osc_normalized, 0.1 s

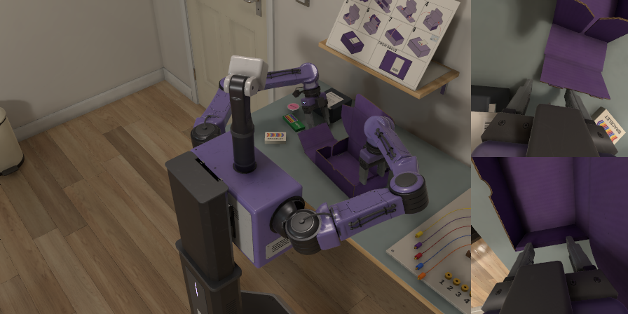R 515 -80 868, 0 0 -100, 99 -13 0, 66. L 610 290 825, -5 -42 -90, -100 3 4, 67. Base. Camera -570 -929 2125, 40 64 -65, 82 -57 -6

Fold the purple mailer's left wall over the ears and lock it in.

[0.000, 0.000, 0.000, 0.000, 0.000, 0.000, -0.40, -0.029, -0.051, 0.031, -0.081, 0.119, 0.157, -0.41, 0.000, 0.000, 0.000]
